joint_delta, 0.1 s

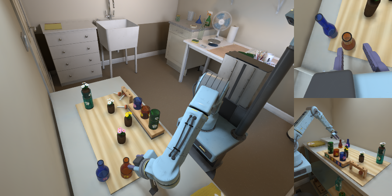R joints -27 43 -4 88 -75 74 101, 640 106 136, 30 -68 -66, -91 -41 0, 46. Torso joints 442. Base. Camera 790 405 762, -44 -65 -62, -85 52 6

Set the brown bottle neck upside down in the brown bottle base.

R504505500498500494502500 B500500500
